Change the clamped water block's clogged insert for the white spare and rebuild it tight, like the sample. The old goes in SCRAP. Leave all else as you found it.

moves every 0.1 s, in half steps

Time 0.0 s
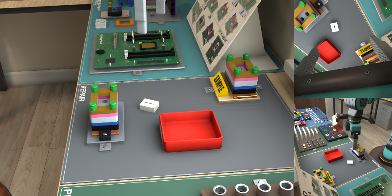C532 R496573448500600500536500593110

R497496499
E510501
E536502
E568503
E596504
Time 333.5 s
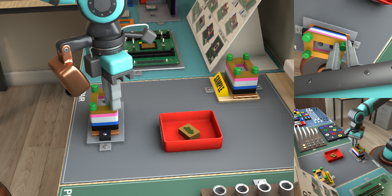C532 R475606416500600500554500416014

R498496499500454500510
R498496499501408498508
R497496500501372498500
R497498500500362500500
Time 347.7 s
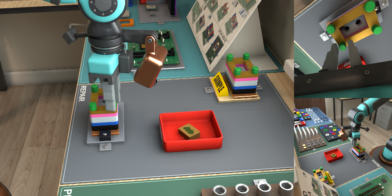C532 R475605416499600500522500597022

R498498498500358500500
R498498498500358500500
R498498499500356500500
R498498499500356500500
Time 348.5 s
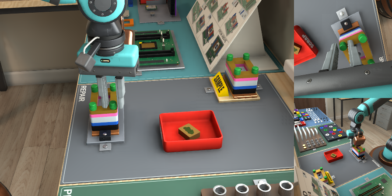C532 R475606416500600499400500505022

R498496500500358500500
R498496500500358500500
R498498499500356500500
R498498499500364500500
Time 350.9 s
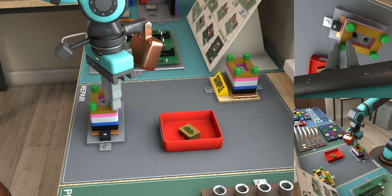C532 R475605416499600500446500584014

R498498499501548498500
R498498499500552500500
R498498499500576500500
R498498499500606500500
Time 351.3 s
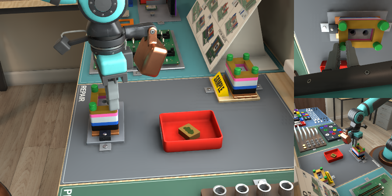C532 R475605416499600500480500598014

R498498499500628500500
R498498500500638500500
R498498500500640500500
R498498501500642500500
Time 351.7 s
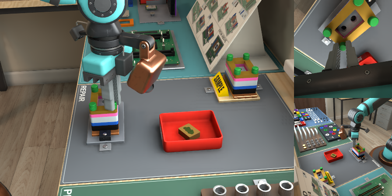C532 R475606416500600501555500584014

R500498500500642500500
R500498500500636500500
R498498499500612500500
R498498499500488500500
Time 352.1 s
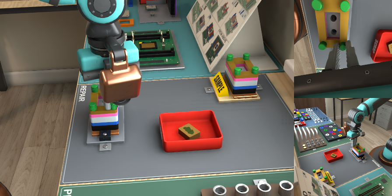C532 R475606416500600501595500532014

R498498499500450500500
hold
hold
hold
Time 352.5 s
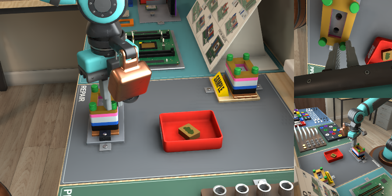C532 R475606416500600501586500551014

R497498501500540500500
R497498501500584500500
R497498501500618500500
R498500499500622500500
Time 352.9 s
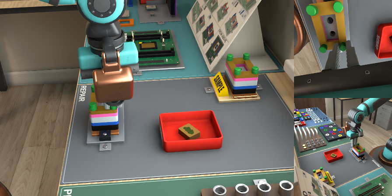C532 R475606416500600501600500509014

R498500500500590500500
R498500500500550500500
hold
hold
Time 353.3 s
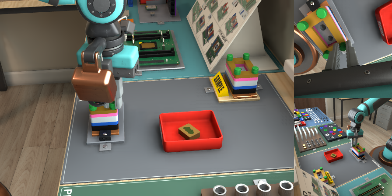C532 R475606416501600501598500479014

hold
hold
R498498498500500500513
hold
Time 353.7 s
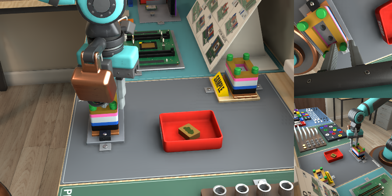C532 R475606416500600501597500478027

hold
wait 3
R498478500500486500500
R498460511500472500500
R494458569500456500500
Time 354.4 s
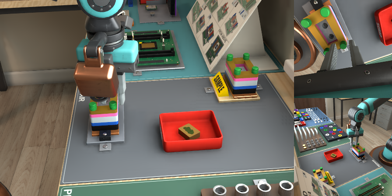C532 R475602417500600501599500487027

R490476625498446500500
R491500619498446500500
R493518574500454500500
R496528526502466500500
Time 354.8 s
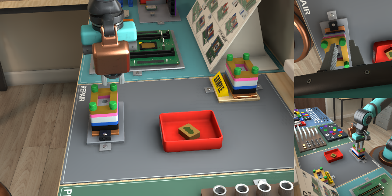C532 R474602433500600499599500513027

R497528506502476498500
R498518500500486498500
hold
R496502499
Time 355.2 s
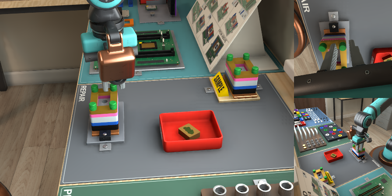C532 R474606434501600500597500524027

hold
hold
hold
R498498500502500500473
hold
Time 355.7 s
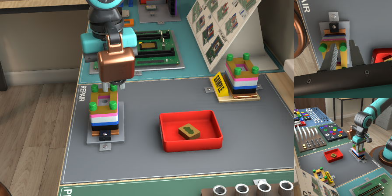C532 R474606434500600500597500524017

hold
hold
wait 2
R498496500500530500500
R499496498500562500500
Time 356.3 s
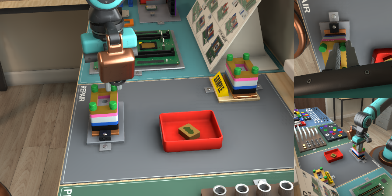C532 R474606434500600500598500521014

R498496498500586500500
R498496498500594500500
R498496500500598500500
R498496500500592500500
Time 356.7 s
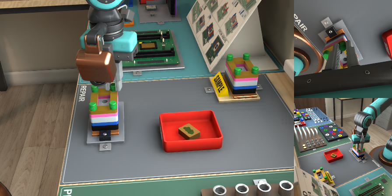C532 R474606434500600500596500471014

R497496499500566500500
R497496499500536500500
hold
hold
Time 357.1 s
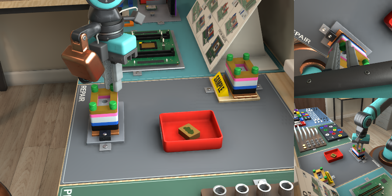C532 R474606434500600500583500445014

hold
hold
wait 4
R497496499500500500513
hold
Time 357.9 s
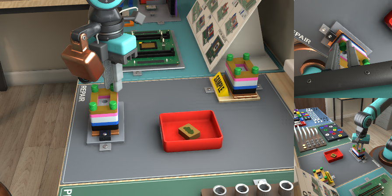C532 R474606434500600500583500444025

hold
hold
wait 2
R499476498500480500500
R491458487500458500500
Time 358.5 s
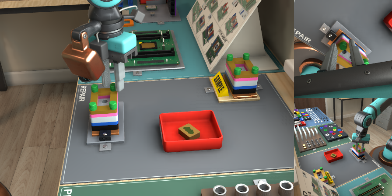C532 R474604434500600500586500449027

R463458427500436500500
R433474368499422498500
R436498375499422498500
R457516425500430500500
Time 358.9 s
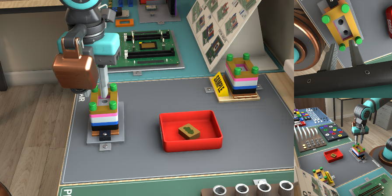C532 R465600417501600500599499488027

R483528472498446500500
R495532492498462500500
R498522498500478500500
R498510500500490500500
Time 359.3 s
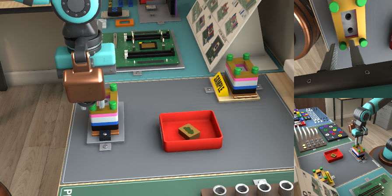C532 R464605415500600500599500510027

hold
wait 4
R498500500
hold
hold
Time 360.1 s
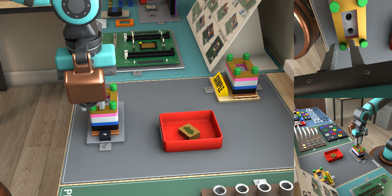C532 R464606415500600500599500511027

hold
R500498500500500500474
hold
hold
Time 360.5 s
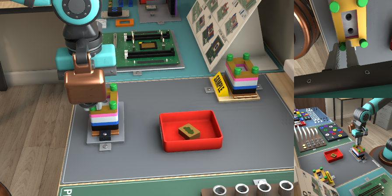C532 R464606415500600500599500511014

hold
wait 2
R498498500500530498500
R498498500500562498500
R498498500500586498500
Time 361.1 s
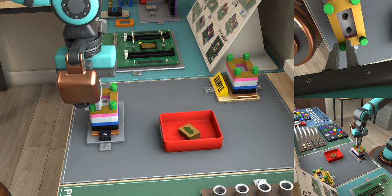C532 R464606415500600500600500497014

R498498500500596500500
R498498500500598500500
R498498501500592500500
R497498499500566500500
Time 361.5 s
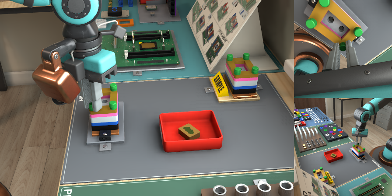C532 R464606415501600500581499441014

hold
hold
hold
hold
hold
